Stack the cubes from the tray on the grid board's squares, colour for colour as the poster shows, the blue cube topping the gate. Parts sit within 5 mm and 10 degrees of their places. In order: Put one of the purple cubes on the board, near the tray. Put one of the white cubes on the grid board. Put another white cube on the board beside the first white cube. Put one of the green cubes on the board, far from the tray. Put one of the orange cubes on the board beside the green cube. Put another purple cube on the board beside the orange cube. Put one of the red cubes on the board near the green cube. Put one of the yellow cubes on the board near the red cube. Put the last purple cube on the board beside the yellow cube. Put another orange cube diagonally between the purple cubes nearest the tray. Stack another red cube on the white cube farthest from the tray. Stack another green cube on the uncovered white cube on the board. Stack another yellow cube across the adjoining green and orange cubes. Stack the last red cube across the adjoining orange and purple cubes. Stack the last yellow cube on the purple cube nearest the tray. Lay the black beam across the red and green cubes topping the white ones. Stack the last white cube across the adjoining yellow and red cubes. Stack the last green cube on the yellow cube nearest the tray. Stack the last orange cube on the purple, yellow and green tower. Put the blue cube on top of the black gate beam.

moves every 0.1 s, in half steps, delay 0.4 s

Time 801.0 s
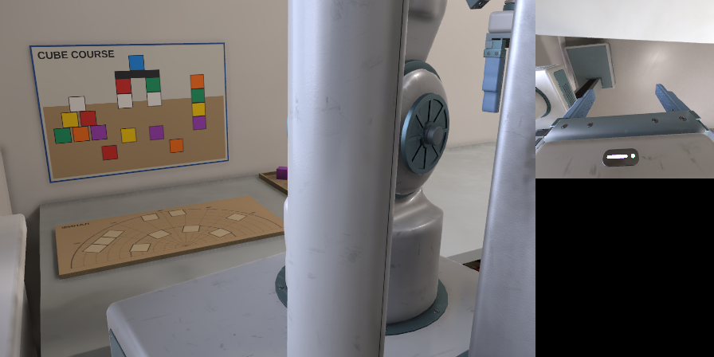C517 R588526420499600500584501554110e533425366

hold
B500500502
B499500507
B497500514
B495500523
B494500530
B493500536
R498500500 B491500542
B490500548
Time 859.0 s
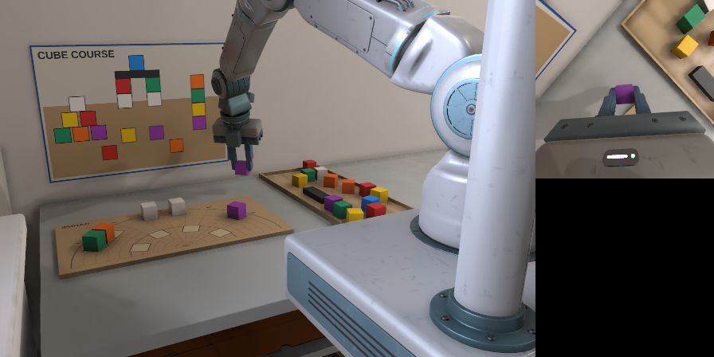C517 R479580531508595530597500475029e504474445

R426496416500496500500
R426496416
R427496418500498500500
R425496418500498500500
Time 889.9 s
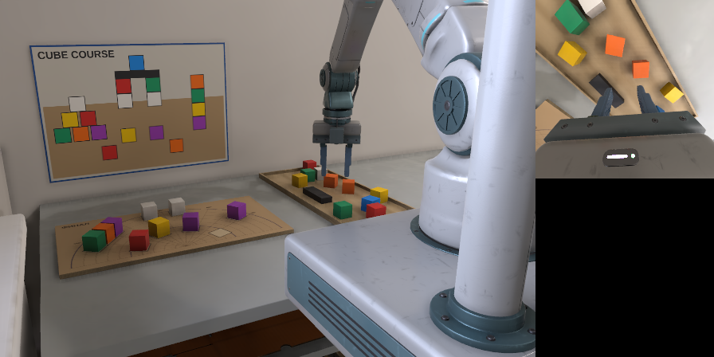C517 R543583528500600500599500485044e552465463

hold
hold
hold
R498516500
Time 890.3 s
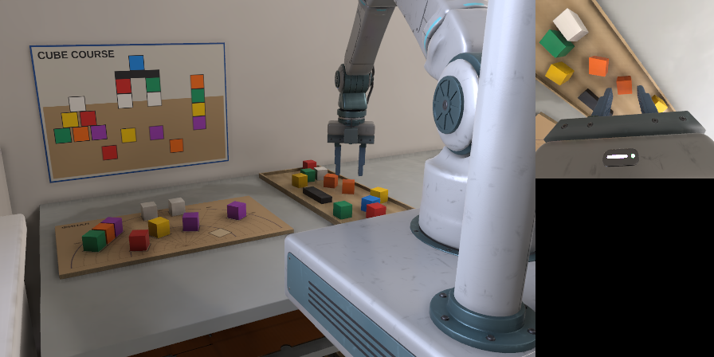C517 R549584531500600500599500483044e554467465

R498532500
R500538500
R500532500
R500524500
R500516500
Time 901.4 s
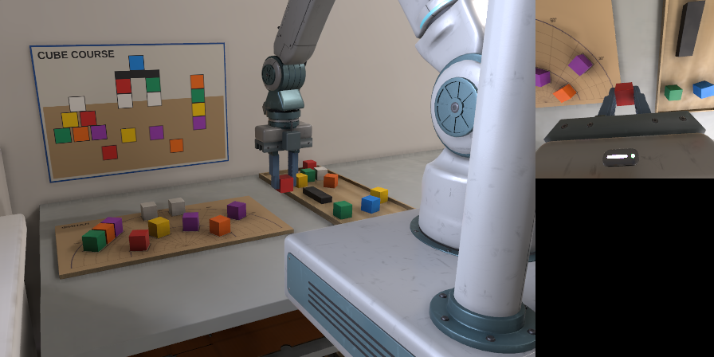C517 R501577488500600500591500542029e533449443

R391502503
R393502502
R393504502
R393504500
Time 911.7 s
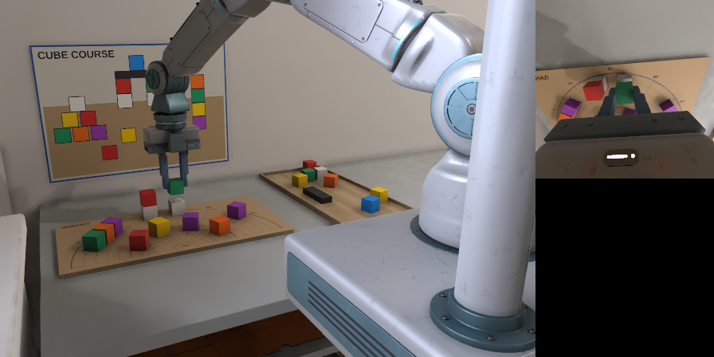C517 R447580496500600500591500542029e505475446

R500524500
R500514500
hold
hold
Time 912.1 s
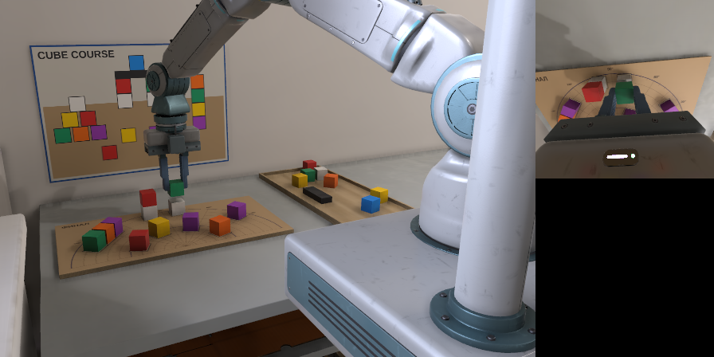C517 R448582496500600499591500542029e504476447

R500504500500500500512
hold
hold
hold
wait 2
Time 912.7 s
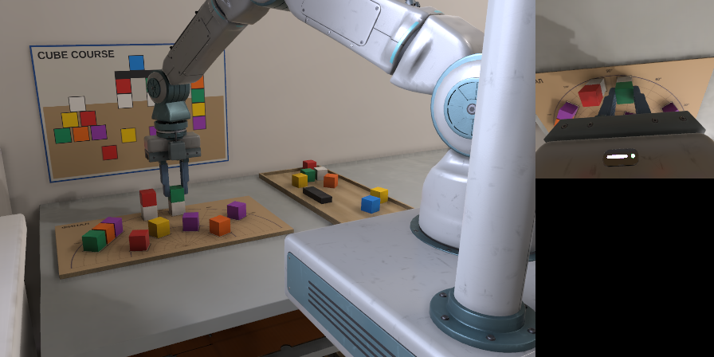C517 R448584496500600500591500542029e504477447

R500498500
R502476500
R504456501
R516440510500498500500
R532440521
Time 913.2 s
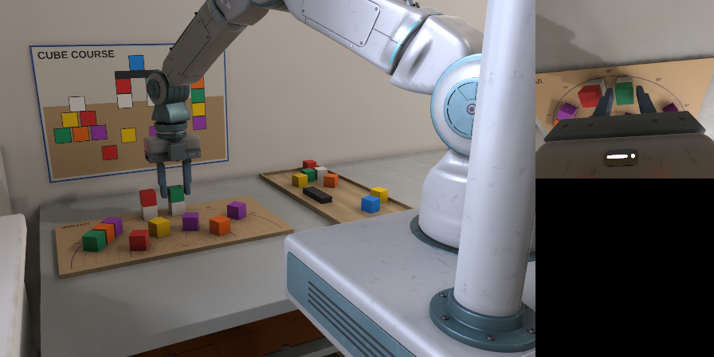C517 R448585496500600500591500542041e503477447

R557462540500496500500
R577490555500496500500
R586510562500496500500
R588516561500496500500
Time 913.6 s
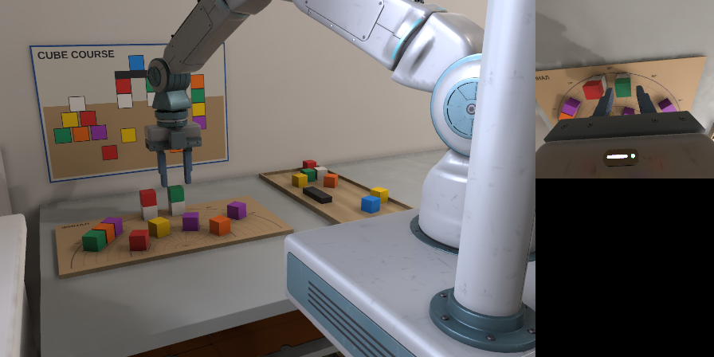C517 R450575497500600500590500543041e508471446

R588516559500494498500
R588516559500494498500
R586518560500496500500e552512538
R586518562500496500500
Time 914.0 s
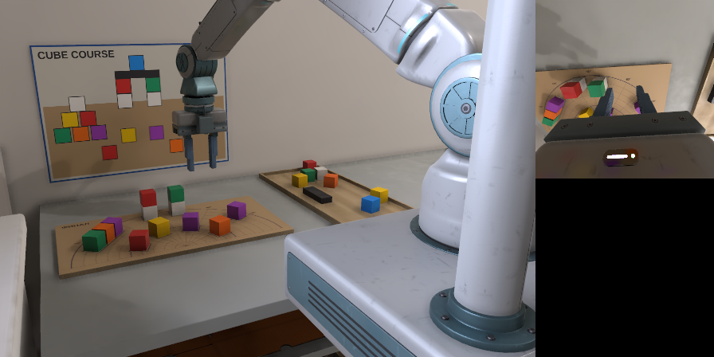C517 R466573509500600500589500545041e517469452

R588516561500496500500
R586516560500496500500
R586518560500496500500
R586518560502494500500
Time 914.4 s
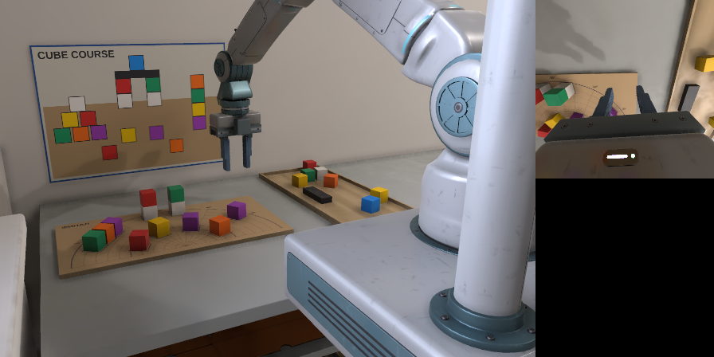C517 R485577521500600500587500549041e528471460

R583518556
R577514553500496500500
R559514542
R541514528500498500500
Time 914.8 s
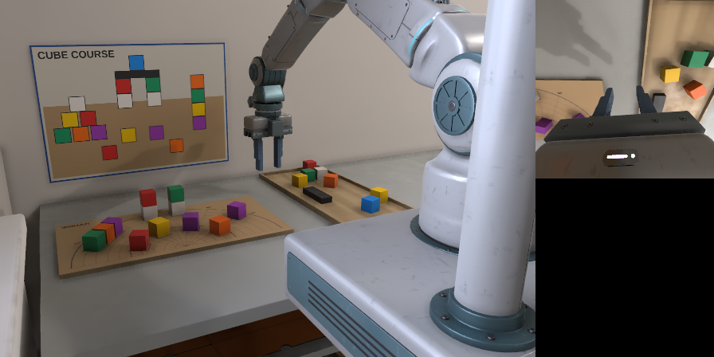C517 R503580534500600499586500552041e538477467

R518508513
R507502505
hold
hold
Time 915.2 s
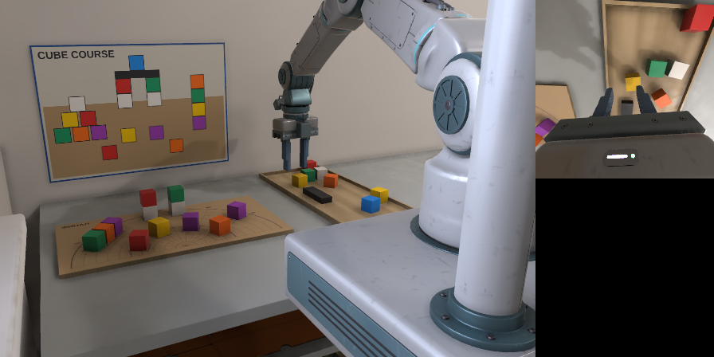C517 R518584544500600499584501554041e545483472

R500516500
R500532500
R500538498
R500532500
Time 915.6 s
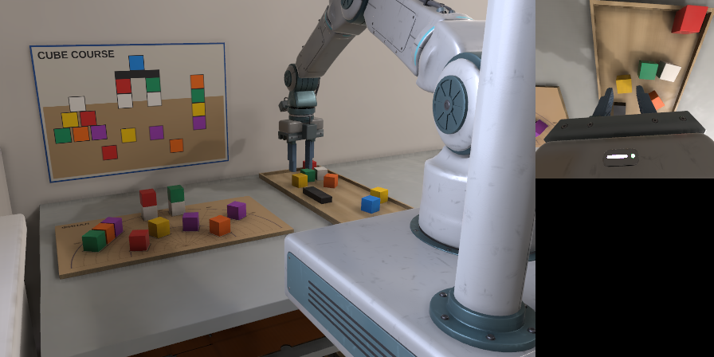C517 R520584545500600500584500554041e545483472

R500524500502498500500
R500516500
R500508498500500500500
hold
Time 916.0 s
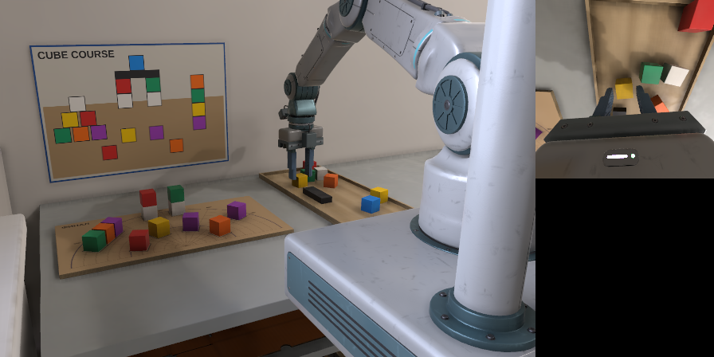C517 R520591545500600500584500554041e544487474

hold
R500500500500500500460
hold
hold
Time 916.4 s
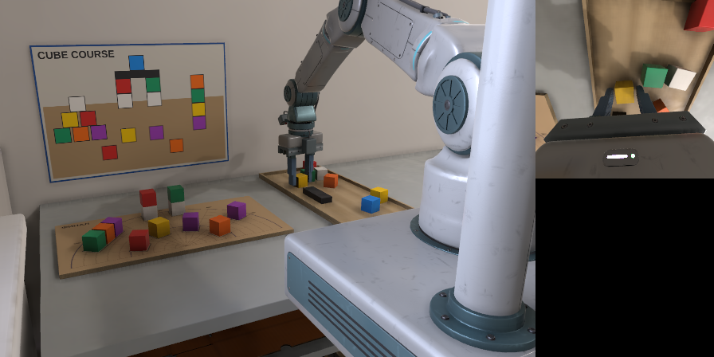C517 R519594545500600500584500555041e544488474

hold
R500496500
R500478500
R500458498
R490438489500496500500
R474430478500492500500
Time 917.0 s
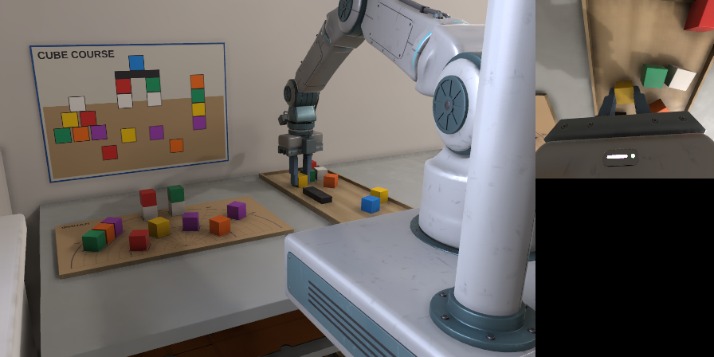C517 R519594545500600500584500555029e544488474

R451444457500488500500
R432466438500484498500
R422484429500482498500
R422490429498484500500
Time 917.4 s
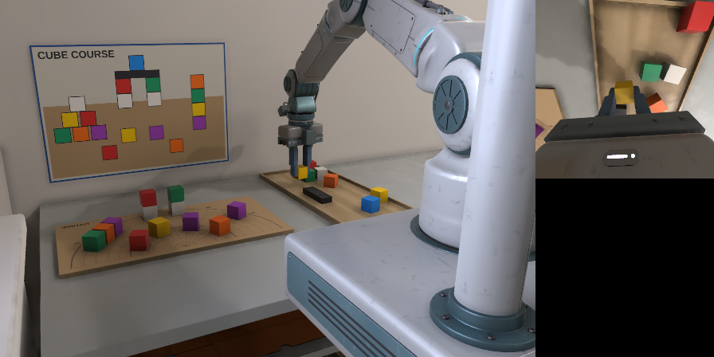C517 R518584544500600500583500556029e544480470

R422492429498484500500
R422492429500484500500
R422492429500482500500
R422490429500482500500
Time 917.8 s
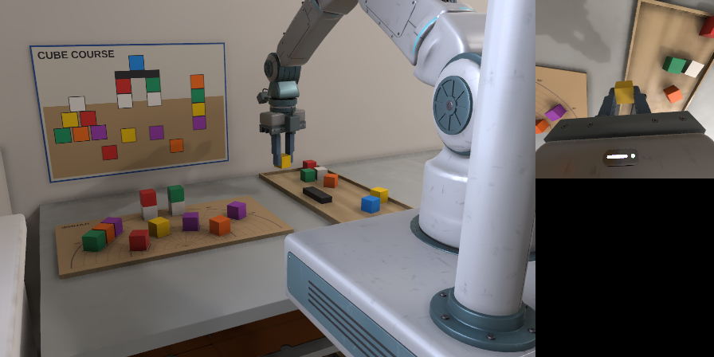C517 R504577531501600500575499566029e537470463

R422492429498484500500
R422492429498484500500
R422492429500484500500
R422490429500482500500
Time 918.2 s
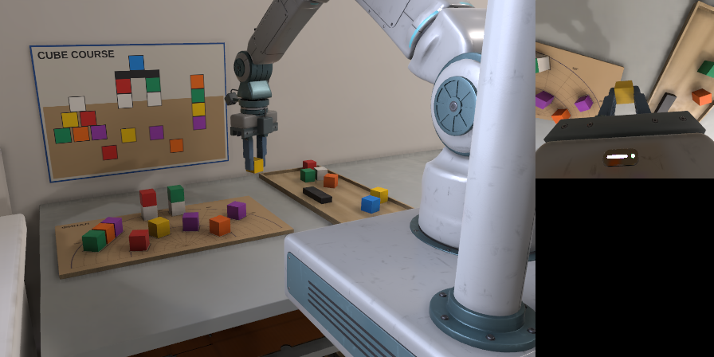C517 R487575516501600500567499575029e529465456

R422490427500482500500
R422492429500484502500
R422492429500484502500
R422492429500482500500
